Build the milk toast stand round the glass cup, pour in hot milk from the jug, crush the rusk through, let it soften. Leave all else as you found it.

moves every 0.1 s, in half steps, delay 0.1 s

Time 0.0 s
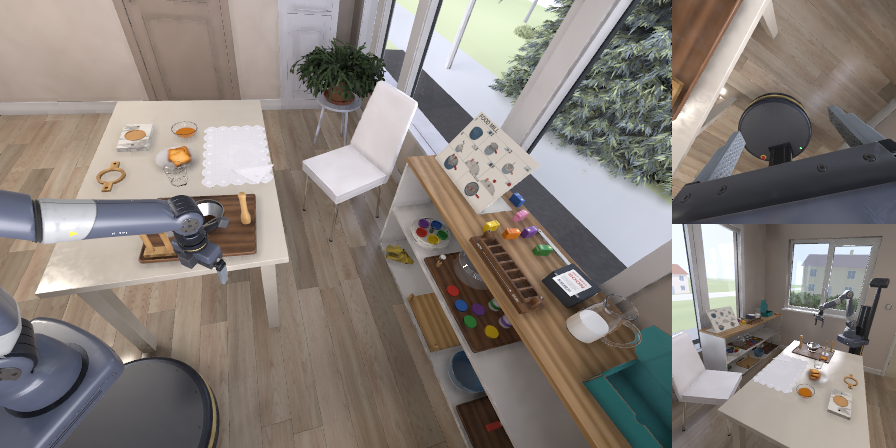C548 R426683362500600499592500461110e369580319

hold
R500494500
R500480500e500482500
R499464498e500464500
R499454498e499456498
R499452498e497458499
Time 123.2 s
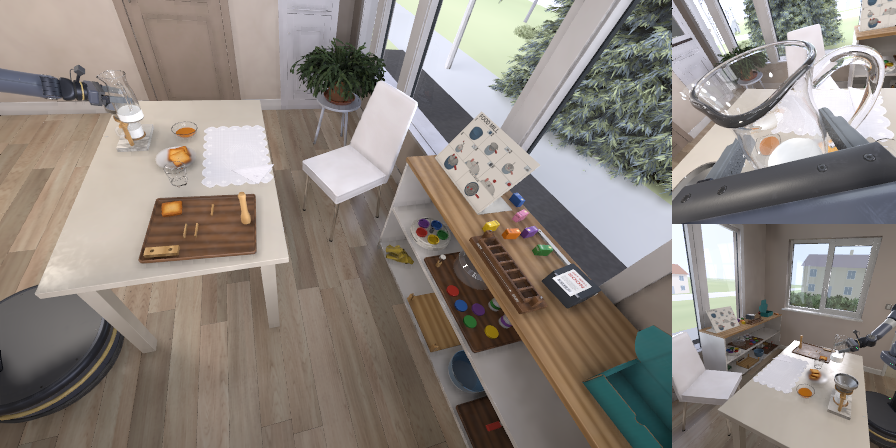C548 R308656542575532559563496422090e237588444

R545478406503508494500
R537482405501506493500
R533484401501504493500
R526486397501502493500
R517488397500502496500
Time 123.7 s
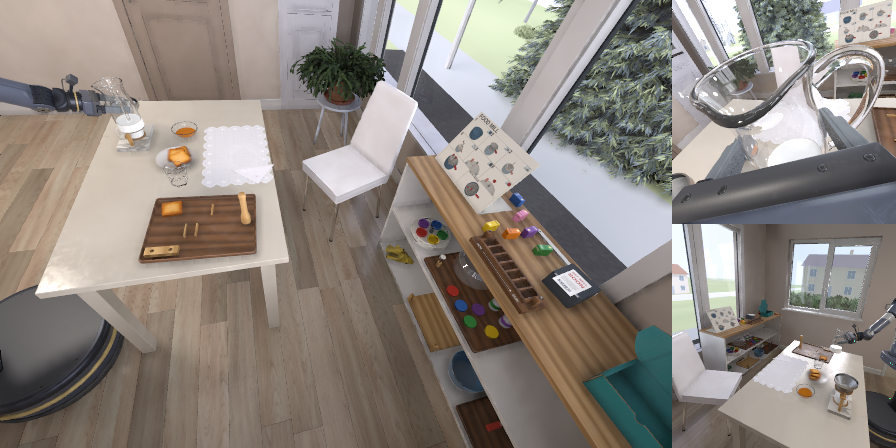C548 R317652519579527556559494419090e239580433

R508492398
R500494400
R492498397500498500500
R483502398501496502500
R473508399500496504500
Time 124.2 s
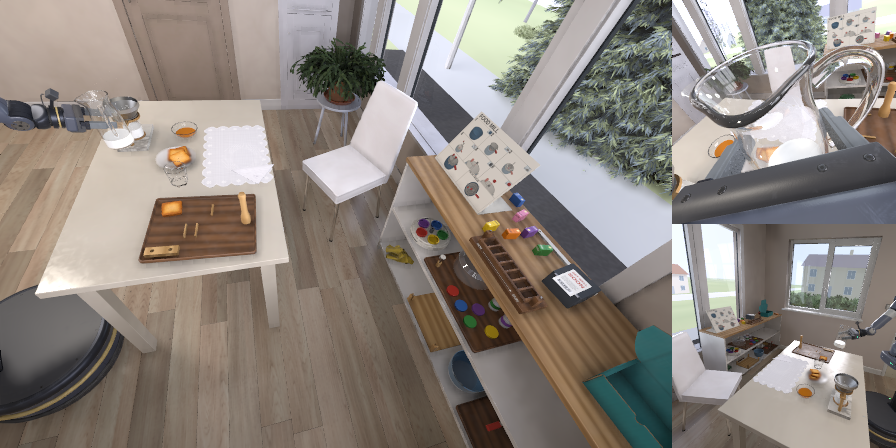C548 R317652488578527556560494420090e237570415

R465512405501496506500
R458514414499494507500
R456516422500494509500
R461512439500496509500
R470510457
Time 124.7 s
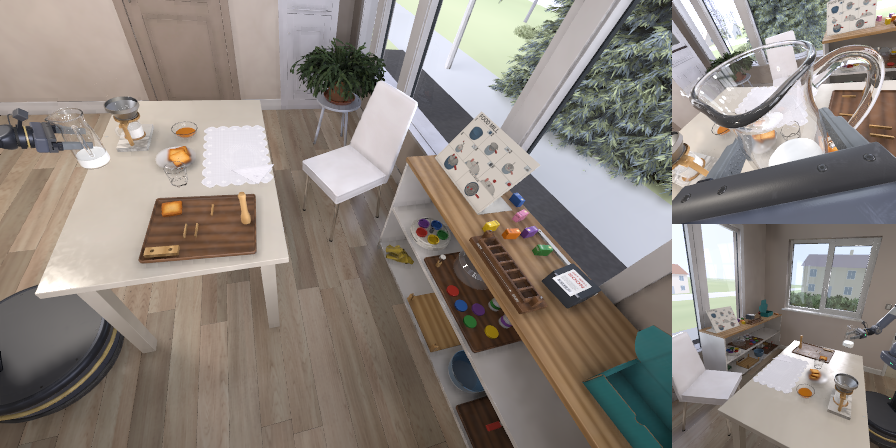C548 R307657466573534560564499423090e231565401

R484504479501498502500
hold
hold
hold
hold
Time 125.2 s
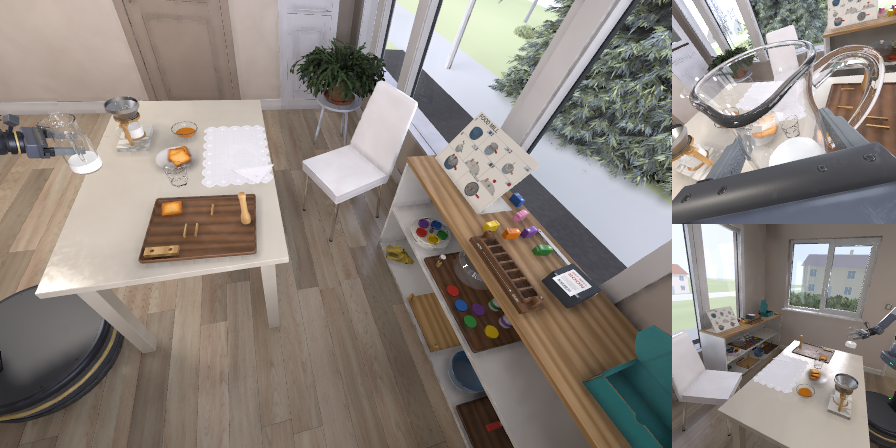C548 R305658463572534560564500423090e230565400

hold
hold
R502498499
hold
hold
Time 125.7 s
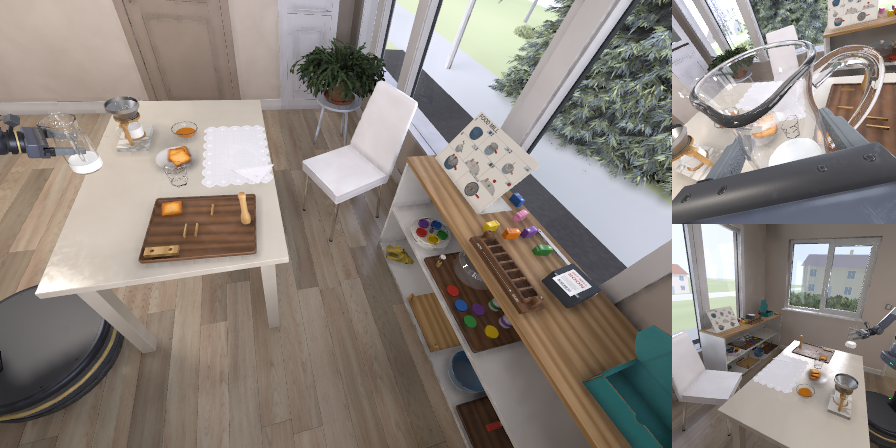C548 R305658463572534560564500423090e230565400

hold
B499497499
B498490498
B496479496
B493468493
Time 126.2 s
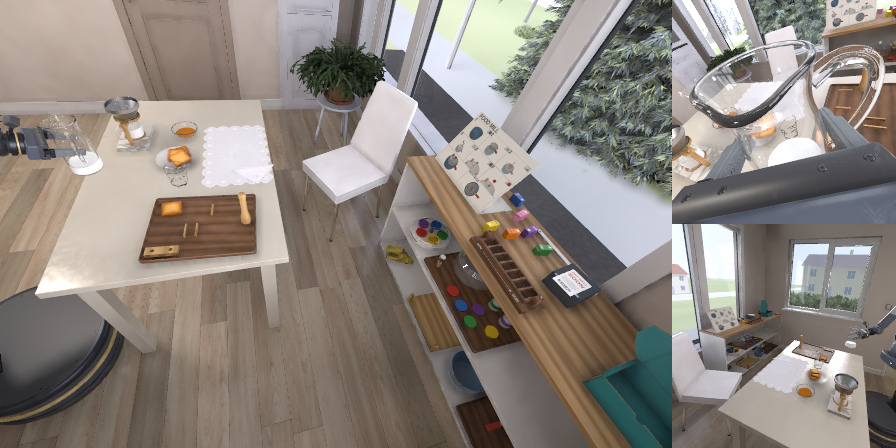C548 R307658461572534560564500423090e231565399

B490459491
B489451490
B488444488
B486441487
B485438487
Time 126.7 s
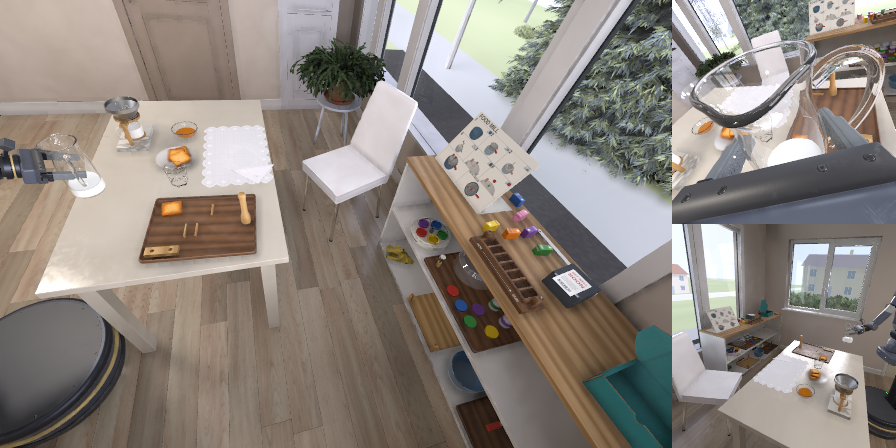C548 R322658432575534557561500421090e243565376

B486437487
B486438487
B487441487
R497496499 B488446488
B489453490
